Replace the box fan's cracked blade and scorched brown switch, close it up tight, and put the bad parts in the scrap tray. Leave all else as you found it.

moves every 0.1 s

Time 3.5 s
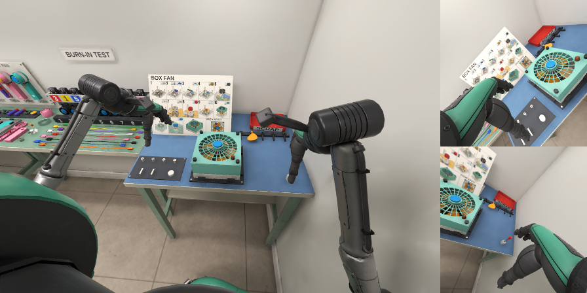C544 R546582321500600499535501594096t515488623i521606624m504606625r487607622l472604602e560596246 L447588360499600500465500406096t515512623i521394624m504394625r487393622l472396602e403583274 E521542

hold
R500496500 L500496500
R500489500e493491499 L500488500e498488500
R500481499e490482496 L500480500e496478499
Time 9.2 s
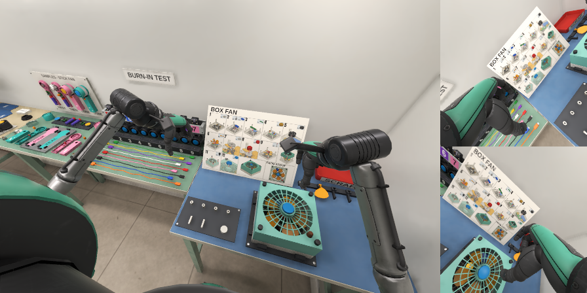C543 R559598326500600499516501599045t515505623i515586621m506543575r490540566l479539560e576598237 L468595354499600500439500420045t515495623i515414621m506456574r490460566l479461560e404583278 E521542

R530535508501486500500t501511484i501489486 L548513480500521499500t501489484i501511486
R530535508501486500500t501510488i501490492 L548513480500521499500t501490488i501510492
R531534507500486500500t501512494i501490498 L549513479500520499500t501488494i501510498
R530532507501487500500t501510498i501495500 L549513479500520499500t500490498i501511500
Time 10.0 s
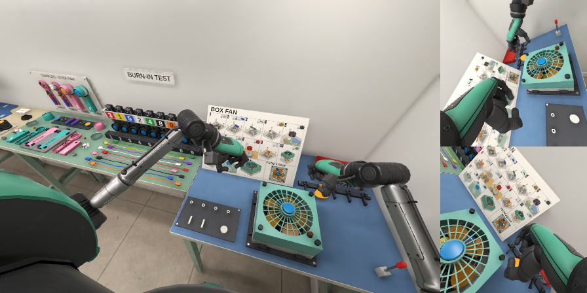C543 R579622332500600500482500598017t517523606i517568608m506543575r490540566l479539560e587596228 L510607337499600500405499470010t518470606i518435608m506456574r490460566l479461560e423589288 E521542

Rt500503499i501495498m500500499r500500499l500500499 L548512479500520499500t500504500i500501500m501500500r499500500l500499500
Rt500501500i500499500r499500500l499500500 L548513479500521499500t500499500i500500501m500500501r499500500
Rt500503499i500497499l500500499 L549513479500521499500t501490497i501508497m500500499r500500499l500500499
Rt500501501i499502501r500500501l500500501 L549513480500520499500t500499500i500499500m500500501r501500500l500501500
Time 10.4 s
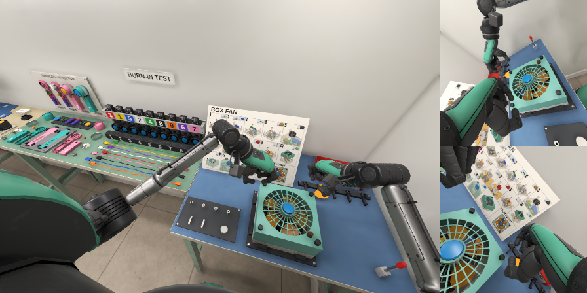C543 R579622332500600500482500598013t517526606i518566607m506543574r490540566l478539559e587596228 L531613328499600500400499501006t518469605i518439607m506456574r490460566l478461559e439591293 E521542

Rl501500500 L548513480500520499500t500501501
Rm500501501 L545512480500519499500m500500501r500500501
L537510483500516499500e531493507
L528507487500512499500e521491509
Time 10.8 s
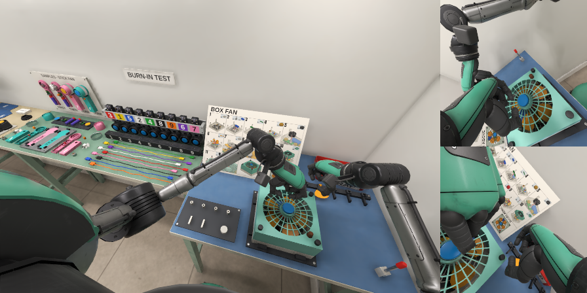C543 R579622332500600500482500598014t517527607i517568608m506544574r490540566l479539559e587596228 L550618320500600500404500529008t517470606i518436607m506456575r490460566l478461559e455589296 E521542

L514503494e510493506
L504501499
L499500500500500499500
L499500500
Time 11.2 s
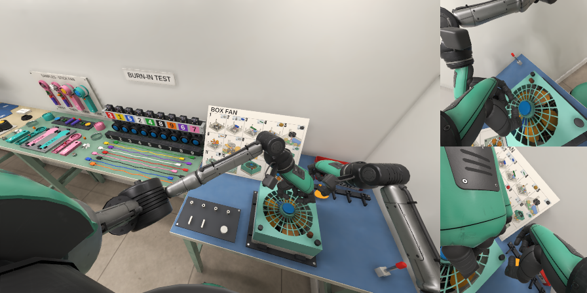C543 R579622332500600500482500598014t517527607i517568608m506544574r490540566l479539559e587596228 L554620318500600500406500534009t517470606i518436607m506456575r490460566l478461559e458588298 E521542

hold
hold
hold
E491504
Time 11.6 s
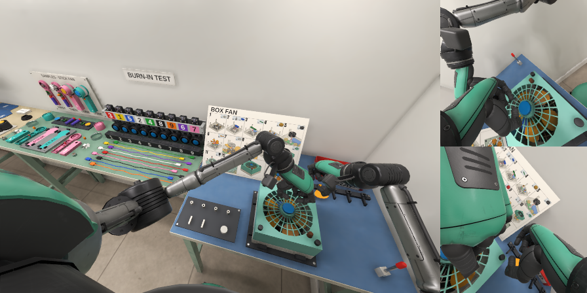C543 R579622332500600500482500598014t517527607i517568608m506544575r490540566l479539559e587596228 L554619319500600500406501534009t517470606i518436607m506456575r490460566l478461559e458588298 E521542

E467515
E434531
E405545
E390551
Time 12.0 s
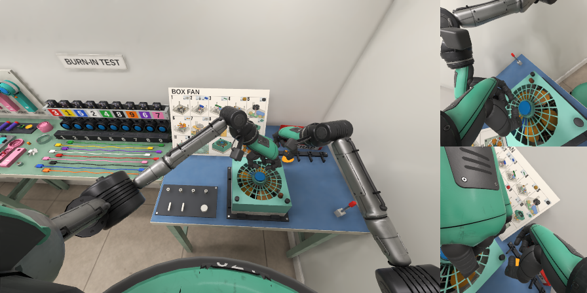C550 R548619351500600500456500590014t517527607i517568608m506544575r490540566l479539559e584593253 L527617332501600500400501506009t517470606i518436607m506456575r490460566l478461559e440585285 E505550

E395549
E420537
hold
hold
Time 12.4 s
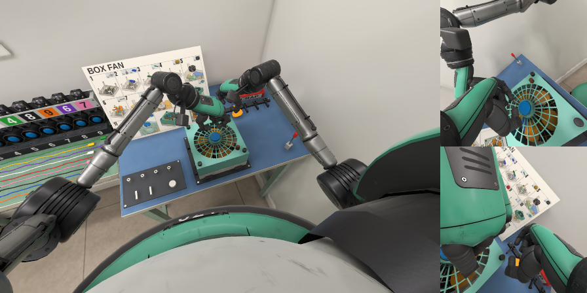C559 R506617362500600500429500571014t517527607i517568608m506544575r490540566l479539559e572590282 L493614337501600500404501474009t517470606i518436607m506456575r490460566l478461559e426582265 E486558

hold
hold
hold
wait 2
R501508499 L500510500
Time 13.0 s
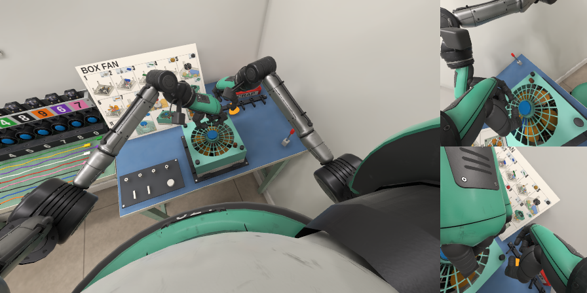C559 R505617363500600500428500570014t517527607i517568608m506544574r490540566l479539559e572590283 L492614337501600500404501472009t517470606i518436607m506456575r490460566l478461559e425582264 E485559

R502518498 L499520500
R502524498 L499523500
R501523500 L500519500
R500521500 L500512499500501500500
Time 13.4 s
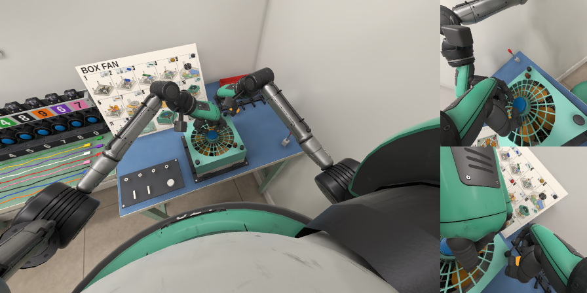C559 R505625362500600500428500570014t517527607i517568608m506544575r490540566l479539559e572592280 L492623337501600500404500472009t517470606i518436607m506456575r490460566l478461559e426584263 E485559

R500517500
R500510500 L500500500
hold
R500500499
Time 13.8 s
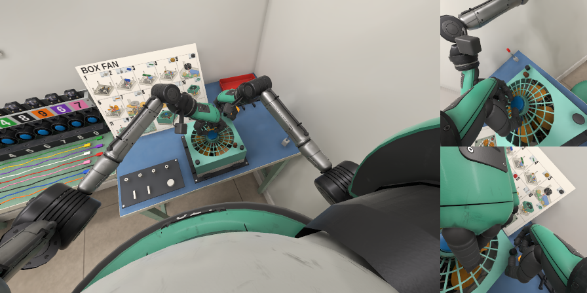C559 R505630362500600500428500570014t517527607i517568608m506544575r490540566l479539559e572592279 L491624337501600500404500473009t517470606i518436607m506456575r490460566l478461559e426584262 E485559

hold
hold
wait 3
R501499500 L501499500
hold
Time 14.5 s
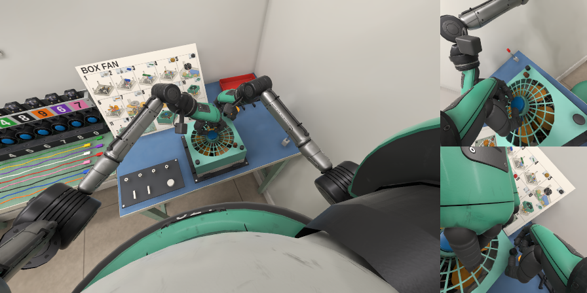C559 R506630362500600500428500570014t517527607i517568608m506544575r490540566l479539559e572592279 L492624337501600500404500473009t517470606i518436607m506456575r490460566l478461559e427584262 E485559

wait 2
R501500499t501505500i501495500 L501501499t500499500i500501500
R502500498 L502503498t500495498i500504498m500500498r500500498l501499499
R501500499500501500500i501495500 L502506498t500498499i500501499m500500499r500500499l501499500
Ri500495500 L501507499t501495498i501504498m500500498r500500498l500499499
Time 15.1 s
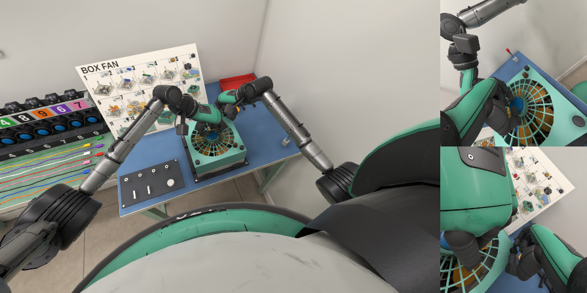C559 R506630362500600500429500570007t518531607i518563608m506544575r490540566l479539559e572592278 L492625337500600500404500473004t518467605i518439606m506457573r490460565l479461559e427584262 E485559

Ri500495500 L501507500t500502501i500499501m500500501r500500501l500500501
Rt500501500i501494500 L500507501
Rt500503499i500499499 L500509500i499497502
Rt500504500 L499512500t499504503i499497503
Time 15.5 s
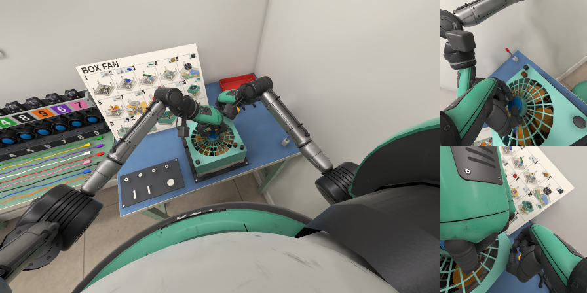C559 R506630362500600500429500570004t518533607i518560609m506544575r490540566l479539559e572592279 L493626337501600500404501473003t518467604i519440605m506457574r490460566l479461560e427585262 E485559

Rt500503498i501494497m500500499 L499512500i498496504
Rt501511494i503485493m500500497r500500498l500500498 Lt499504504i498495504
Rt503518488i505479486r500500497l500500497 Li498494505
Rt503520487i504477484m500500497r500500497
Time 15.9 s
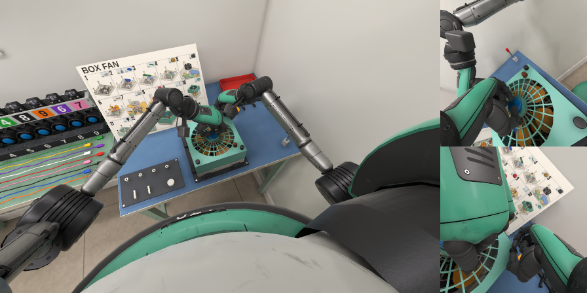C559 R506630362500600500429500570002t517534606i520559609m506544572r490540564l479539558e572592279 L493626338501600501404501473004t518467604i518440605m506457574r490460566l479461560e428585262 E485559

Rt503521487m500500497r500500497l501501497 Lt499505505i498493506
R501498500m500500497r500500497 Li498492506
R501496501m500500497r500500497l501501498
R501493501i506477483m500500497r500500497l500500498 L498513500t499506506i498491506
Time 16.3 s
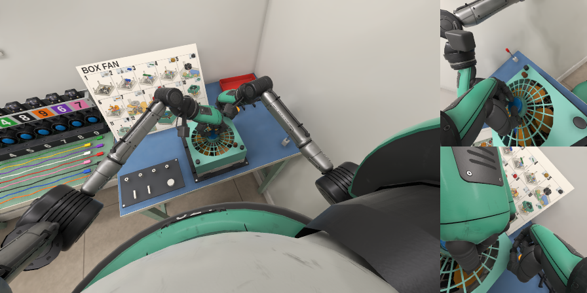C559 R506630362500600500429500570002t517535607i518559609m506544568r490540561l479540555e573592279 L493626337501600501404502473003t518467605i518440606m506457574r490460566l479461560e428585262 E485559

R501491501 Lt499507506i498490506
R501488501t504520486i506476482m500500497r500501497l500500498 Li498489506
R500486501 Lt498508506i497489506
R501488501i506476481m500500497l500501498 Lt498509506i497489506
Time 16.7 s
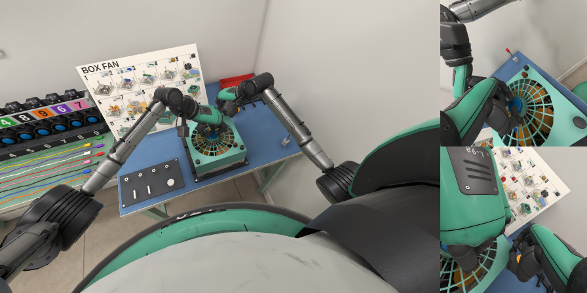C559 R506626362500600501429500570002t518535607i518559610m506544565r491540557l479540552e573592280 L493626338501600501404501473004t518467605i518439607m506457574r490460566l479461560e427585263 E485559

R501493502 Li497489506
R500496503m500501498r499501499l500501499 Li497489506
Lt499509505i497488505
Lt499510505i497488506
